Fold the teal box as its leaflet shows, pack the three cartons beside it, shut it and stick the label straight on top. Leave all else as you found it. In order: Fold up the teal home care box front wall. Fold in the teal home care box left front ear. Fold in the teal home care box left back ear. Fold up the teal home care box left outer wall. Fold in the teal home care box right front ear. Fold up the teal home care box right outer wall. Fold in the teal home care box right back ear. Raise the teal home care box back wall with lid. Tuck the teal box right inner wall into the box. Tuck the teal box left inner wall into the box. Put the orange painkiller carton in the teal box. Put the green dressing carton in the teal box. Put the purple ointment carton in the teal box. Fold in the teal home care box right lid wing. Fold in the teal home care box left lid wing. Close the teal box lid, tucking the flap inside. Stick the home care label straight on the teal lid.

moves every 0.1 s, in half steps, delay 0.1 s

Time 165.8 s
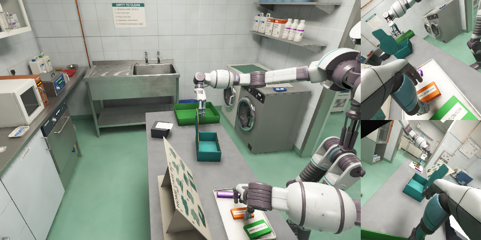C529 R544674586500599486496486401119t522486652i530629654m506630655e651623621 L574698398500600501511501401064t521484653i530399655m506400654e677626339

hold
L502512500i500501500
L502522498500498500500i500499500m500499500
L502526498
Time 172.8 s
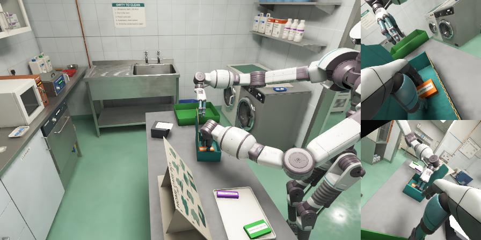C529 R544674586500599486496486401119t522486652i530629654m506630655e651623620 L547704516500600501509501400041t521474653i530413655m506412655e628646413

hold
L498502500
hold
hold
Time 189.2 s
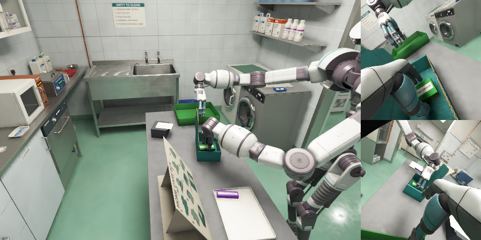C529 R544675586500599486496486401119t522486652i530629654m506630655e651623621 L548697516499600502509502400070t522487653i530397655m506397654e627644410

L502420488t500493500i500504500m500502500
L504416471500498498500t499500500i500501500m501500500
L505426451500494498500t500497500i500503500m500502500
L506446418500488498500t500501500i500501500e515476425
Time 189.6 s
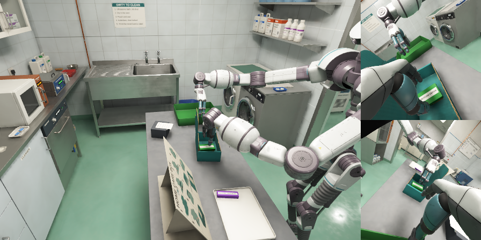C529 R544674586500599486496486401119t522486652i530629654m506630655e651623620 L548680511499600501511501401064t521484653i530400655m506398654e626638403

L511468393500484498500t500498500m500501500e529482407
L511482381498484498500t500495500i500504500m500502500
L513488379498486498500t500498500i500503500m500503500
L515490379500490500500i500501500m500501500
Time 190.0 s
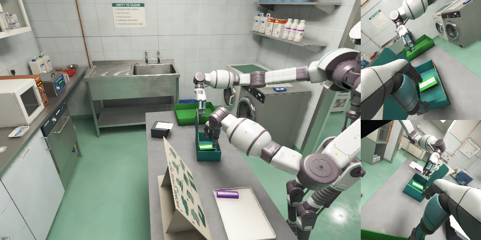C529 R544675585500599486496486401119t522486652i530629654m506630655e651624621 L550673488499600500522500402060t521481653i530402655m506400655e634635382

L519496380t500496500i500503500m500503500
L523502381500506498500t500499500i500501500m500503500
L525504381500516498500t500498500i500502500m500501500e547478433
L527506381500520498500t500495499i500505499m500503499e547476437
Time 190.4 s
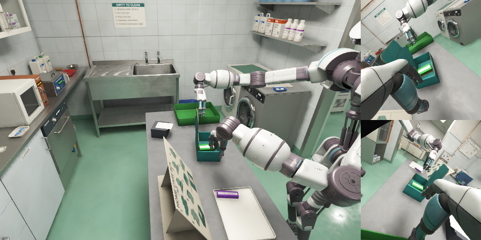C529 R544674586500599486496486401119t522486652i530629654m506630655e651624621 L555672462499600501522501402054t522479653i530405655m506403655e646632365

L527508381500522498500t500498500i500503500m500503500e546478443
L530512383500524498500i500501500m500501500
L528518387502524498500t500496500i500502500m500502500
L523534404502520498500t500499500i500501500m500502500
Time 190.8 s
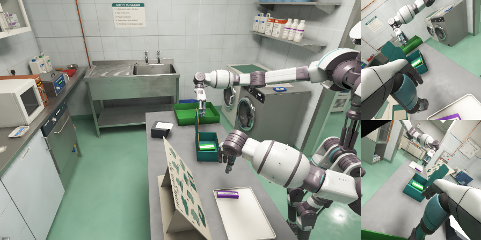C529 R544675586500599486496486401119t522486652i530629654m506630655e651624621 L561674439499600501507501400050t522476653i530407654m506406654e654628355

L517554425500516498500t500499500m500501500
L510572456498510498500t500496500i500504500m500502500
L504580483t500499500i500502500m500502500
L502574498i501500500m500501500
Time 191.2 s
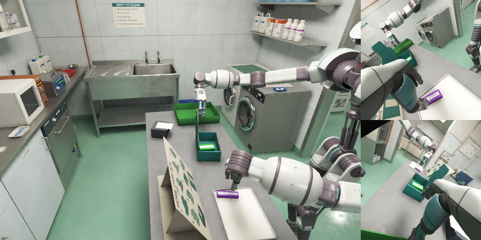C529 R544674585500599486496486401119t522486652i530629654m506630655e651624621 L565687422500600502495502400044t522473653i530410654m506407654e661631351

L500554500t500496499i500502500m500502500e501514508
L500528500t499500500i500500501m500502500e498504502
Lt500498500i500502500m500501500
Lt500502500i500499500m500501500
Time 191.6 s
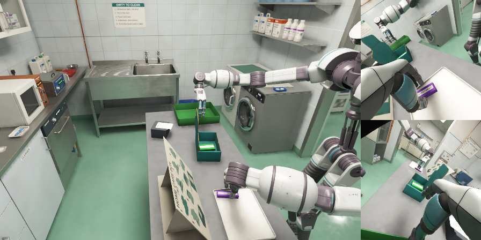C529 R544674586500599486496486401119t522486652i530629654m506630655e651624621 L565697421500600501495502400040t521471653i530411655m506410654e661633352

hold
Lt500502500
hold
L498508502i500501500
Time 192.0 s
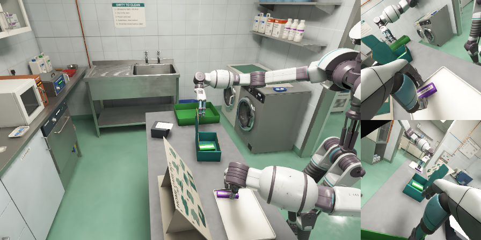C529 R544674586500599486496486401119t522486652i530629654m506630655e651624621 L565697422500600501495501400042t521473653i530411655m506410654e661633352

L497522507t500496500i500503500m500501500
L498528502502500500500t500499500i500501500
L499522490t500498500i500501500
L497514482t500502500i500499500
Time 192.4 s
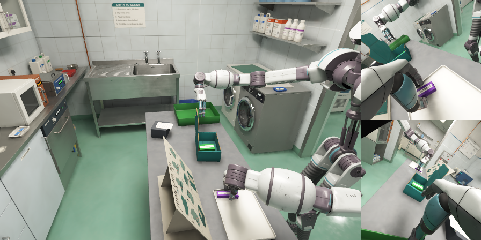C529 R544675586500599486496486401119t522486652i530629654m506630655e651624621 L565700422501600502495502400039t522471653i530413655m506411654e661635354

L500514484
L501512490
L499506496
hold
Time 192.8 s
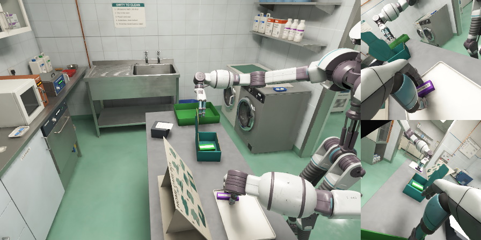C529 R544674585500599486496486401119t522486652i530629654m506630655e651624621 L564703419500600502495502400041t522472653i530412655m506411654e662636354

Lt500499500i500502500m500501500
Lt500496500i500505500m500504500
Lt500492500i500509500m500508500
Lt500489500i500510500m500510500
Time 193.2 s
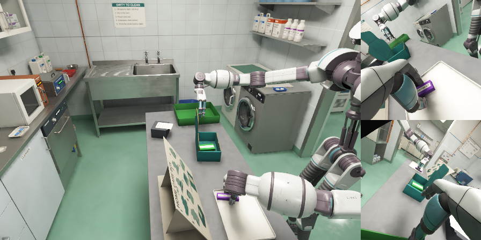C529 R544674586500599486496486401119t522486652i530629654m506630655e651624621 L564703419500600502495502400034t522470653i530416655m506415654e662636354

Lt500491500i500506500m500504500
Lt500501500i500501500m500499500
Lt500498499i500503499m500500499
Lt500495498i500505498m500502499
Lt500492498i500506498m500503499
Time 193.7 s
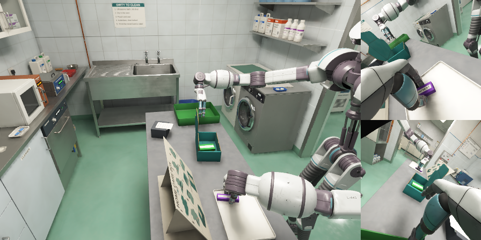C529 R544675586500599486496486401119t522486652i530629654m506630655e651624621 L564703419500600502495502400028t522467653i530420655m506418654e662636354

hold
Lt501491498i500506498m500503499
Li500506499
hold
hold
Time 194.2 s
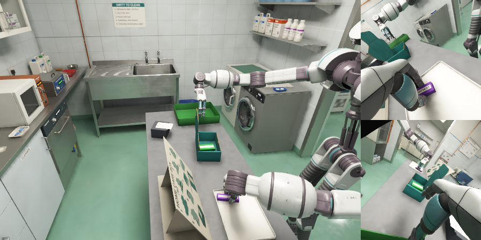C529 R544674586500599486496486401119t522486652i530629654m506630655e651624621 L564703419500600502495502400026t522466653i530421655m506419654e662636354

L500478500
L500452500
L498420502
L499402508e494462485
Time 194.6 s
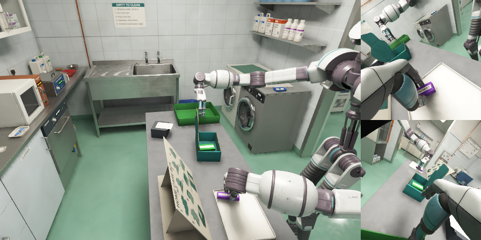C529 R544674586500599486496486401119t522486652i530629654m506630655e651624621 L564696419500600502495502400026t522466653i530421655m506419654e662632352

L494404525500496500500e487464492
L489422548500490500500
L483450579500486498500
L476468602498482498500
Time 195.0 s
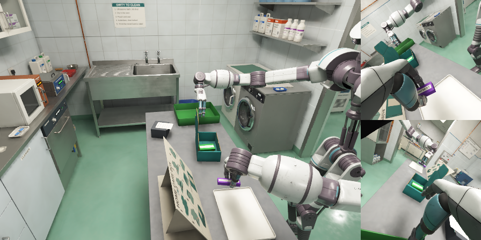C529 R544674585500599486496486401119t522486652i530629654m506630655e651624620 L563677427500600502500502400026t522466653i530421655m506419654e657628352

L474482617498478500500
L473488619500476500500
L475490621500478500500e453514551
L477490619500480502500e451510555
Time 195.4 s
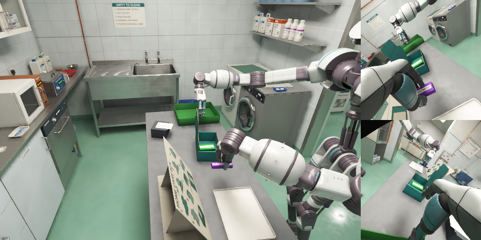C529 R544675586500599486496486401119t522486652i530629654m506630655e651624621 L557674452501600501516500401026t522466653i530421655m506419654e647631364

L479494620500486502500e453514563
L479496622500492502500e450516572
L483502622500500502500e451516578
L487506621502508502500e451514584
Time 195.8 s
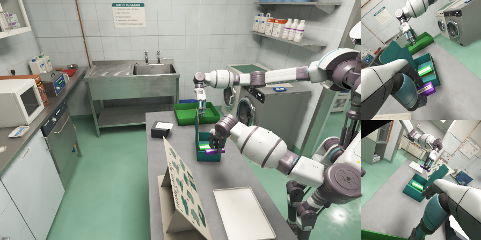C529 R544675586500599486496486401119t522486652i530629654m506630655e651624621 L552672478501600500525500403026t522466653i530421655m506419654e635634379

L489504623502514502500
L493510618502516502500
L493522608502516502500
L493538592502514502500
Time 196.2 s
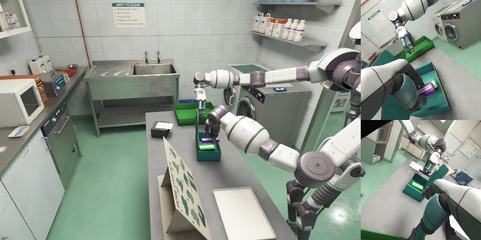C529 R544675586500599486496486401119t522486652i530629654m506630655e651624621 L550674505501600501515501401026t522466653i530421655m506419654e626636400

L496560559500508502500
L500576526500504502500
L501570506e511524508
L500554498
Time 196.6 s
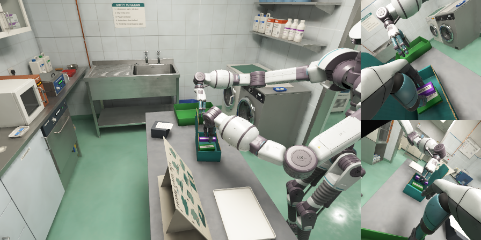C529 R544675586500599486496486401119t522486652i530629654m506630655e651624621 L549686516501600501509501400026t522466653i530421655m506419654e625641408

L500540498
L502534500
L500518502
hold
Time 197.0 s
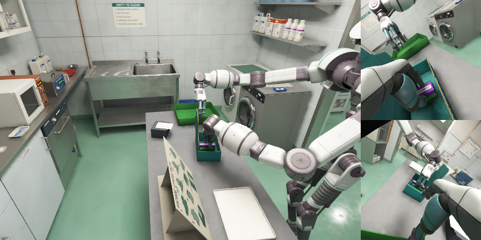C529 R544675585500599486496486401119t522486652i530629654m506630655e651624621 L550696516500600502509502400026t522466653i530421655m506419654e627644409

hold
hold
hold
L500500500
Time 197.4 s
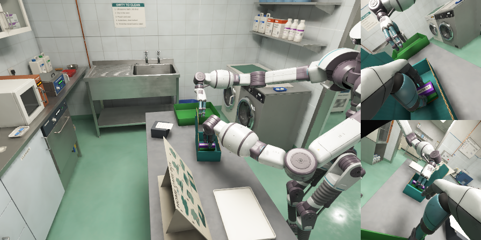C529 R544675586500599486496486401119t522486652i530629654m506630655e651624621 L549696516500600502509502400026t522466653i530421655m506419654e627644409

hold
hold
hold
L500500500
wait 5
Lt501494499i499504499m500501500
Lt500498500i500501500
Lt500501500i500499500m500499500
hold
Lt500501500i500499500m500499500
Lt500501500i500499500m500499500
Lt500502500i500498500m500498500
Li500498500
Lm500499500
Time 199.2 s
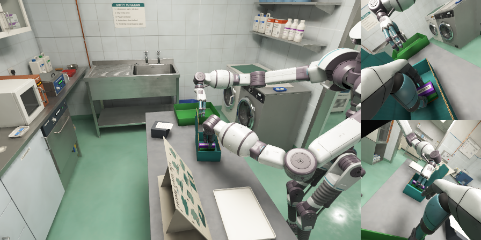C529 R544674586500599486496486401119t522486652i530629654m506630655e651624621 L549696516500600502509502400032t521470653i530418655m506416654e627644409

Lt500499500
Lt501500500i500499500m500499500
Lt500502500i500495500m500497500
Li500494500m500496500
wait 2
Lt500501500
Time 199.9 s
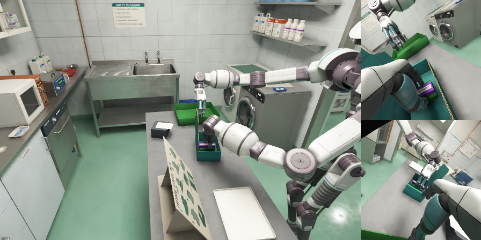C529 R544674586500599486496486401119t522486652i530629654m506630655e651624621 L549696516500600502509502400039t521471653i530412655m506412654e627644409

Lt500502500i500499499m500498500
Lt500504500i500497499m500497500
Li500497500
hold
Lt500502500i500498500m500498500
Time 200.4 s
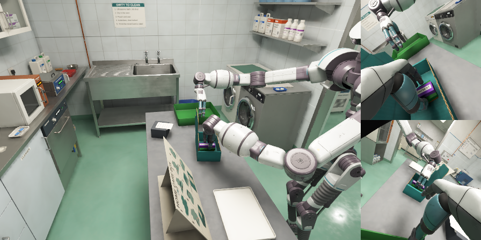C529 R544674586500599486496486401119t522486652i530629654m506630655e651624621 L549696516500600502509502400046t521475653i530409655m506409654e627644409

Lt500503500i500497500m500497500
Lt500502500i500498500m500498500
Lt500505500i500496500m500495500
Li500496500
hold
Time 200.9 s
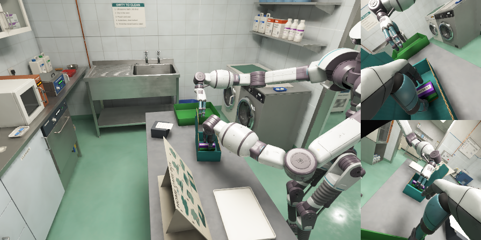C529 R544674586500599486496486401119t522486652i530629654m506630655e651624621 L549696516500600502509502400053t521479653i530405655m506405654e627644409

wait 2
Lt500502500i500499500m500498500
L500498500t500503500i500497500m500497500
Lt500502500i500499500m500499500
Lt500504500i500496500m500496500
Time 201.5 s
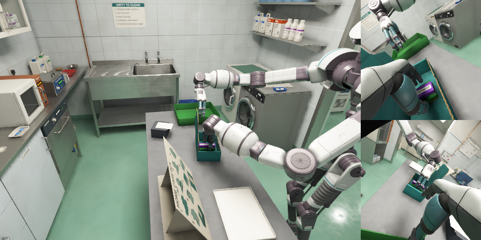C529 R544674586500599486496486401119t522486652i530629654m506630655e651624621 L549695516500600502509502400062t521483653i530401654m506401654e627644409

L502502500500500502500t500502500i500498500m500499500
L506506499499502506500t501505500i500495500m500495500
L508510499499504510500t501501500i500499500m500499500
L510514499500506512500t500504500i500496500m500496500
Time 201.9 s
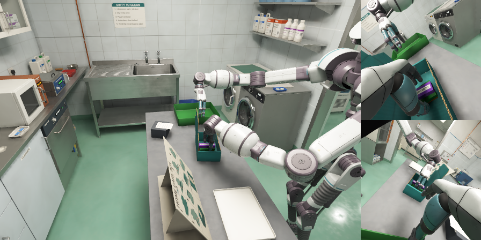C529 R544674586500599486496486401119t522486652i530629654m506630655e651624621 L550697516496600502508502400069t521487653i530397655m506397654e628645408

L512518498498506514500t500501500i500499500m500499500
L512520498498506516500t500505500i500496500m500496500
L512518498498506516500t500501500i499499500m500499500
L512518498498506514500t500504500i499496500m500496500
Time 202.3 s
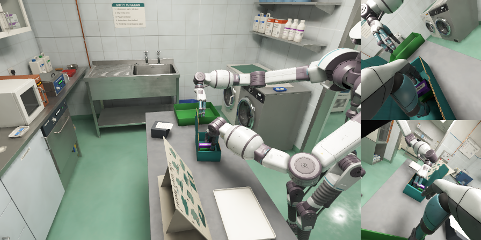C529 R544674586500599486496486401119t522486652i530629654m506630655e651624621 L552700516484599501503501400075t521490653i530395655m506394654e631647404

L510516501498506514500t500501500i500499500m500499500
L508518499499506510500t500504500i500496500m500496500
L506522499501504506500t500507500i500494500m500493500
L502526500t500510500i500491500m500491500
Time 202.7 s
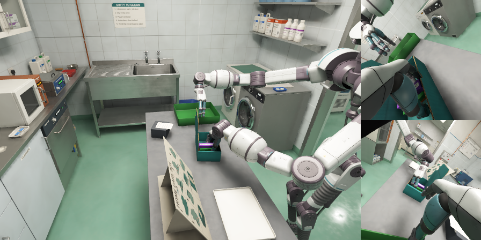C529 R544674586500599486496486401119t522486652i530629654m506630655e651624621 L554703516476597501499501400081t521493653i529393655m506390654e634649402

L502534500498500500500i500489500m500493500
L500536500i501487500
Li502487499
Lt502504500i503487499
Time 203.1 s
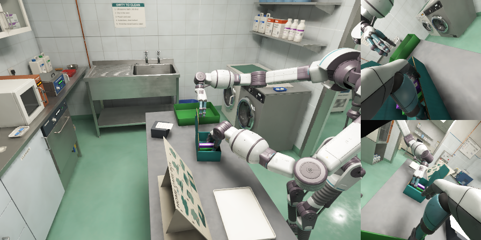C529 R545675585500599486496486401119t522486652i530629654m506630655e651624620 L554704515475597503499503400093t519499653i528388655m506384654e634650402

Lt503504500i504488498
R490498501500506500500 Li504490499
R488500498500524500500 L495530497t504502500
R481504493500546500500 L495528497t505502500i503497500
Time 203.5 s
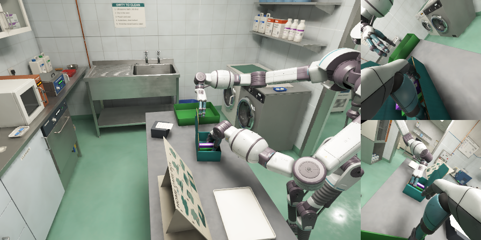C529 R544675585499599486488486402119t522486652i530629654m506630655e653625622 L554704516476597502499501400100t519501653i530377654m506384654e634650402

R472508486500562502500 Li502500500
R462508477500566502500 Lt506502500i502502500
R456508458498548502500e518510510 Lt506501501i502503501
R459506441498526502500 Lt506501501i502504501
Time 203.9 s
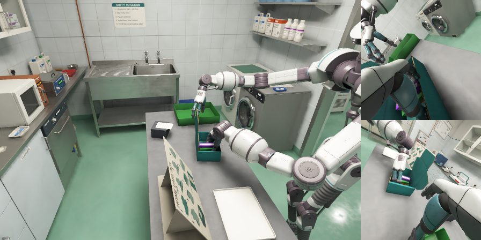C529 R538677582494599488451487414119t522486652i530629654m506630655e660629627 L554704516475597502498502400101t520502653i530378654m506384654e634650402

R484504442500506502500 Li502504501
R514504454500496502500 Lt506500501i501505501
R537504476500490502500 Lt502497500i499505501m500501500
R549504489498488502500 Lt501493500i499507501m500502500
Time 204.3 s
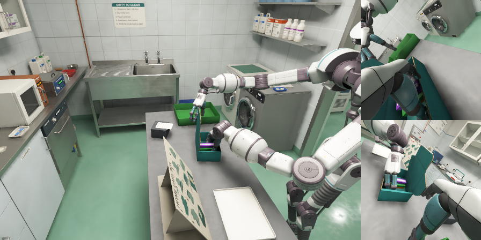C529 R539678571493599489448487415119t522486652i530629654m506630655e661631627 L554704516476597502498501400100t520502654i531378654m506384654e634650402

R546506485498482502500i500501500 Lt501490501i499509502m500503500
R537510476501476506500i500501500
R523510464500474516500i501501500 Lt503492501m500501500
R514510458502472526500 Lt502494501i500508501m500499500
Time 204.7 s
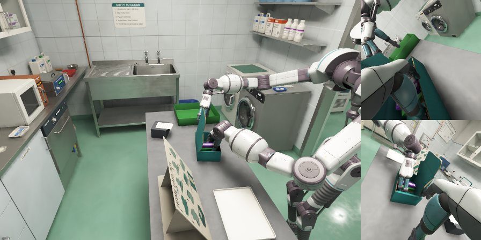C529 R548679565488598488463484409119t522486652i528629654m506630655e667634630 L554704516476597502498501400098t519501653i529378654m506386654e634650402

R506506457505468532500i503502500e510514501 Lt502495501
R496502456507464533500i503503499 Li500507501
R484498456510464527500i501502499 Lt503496500m500499500
R471496456509468519500m501503499
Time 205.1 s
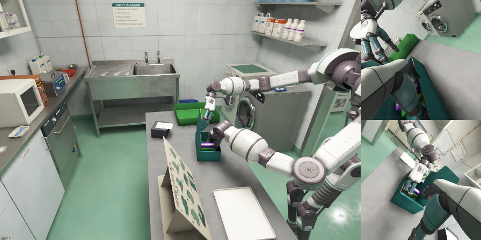C529 R548679557470594487487483402119t522486652i531630653m505628655e668636630 L554704516476597502498502400099t519502653i529378654m506385654e634650402

R459496455505482509500i499499500
R454502460502494502500m500503499
R453506470m500504499 Lt502496501
R459504484 Lt502497501m500499500
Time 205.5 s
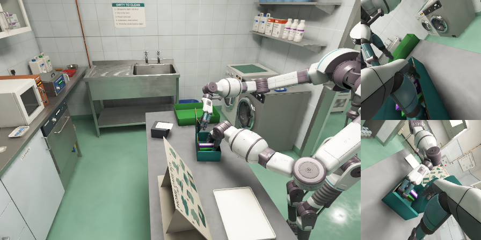C529 R539678548465593486500486401119t522486652i530629653m506629654e657637620 L554704516475597502498502400100t519502652i529378654m506385654e634650402

R492504499m499503500
R528504512 Lt502498501i501506501
R550504523e545498546
R557504532
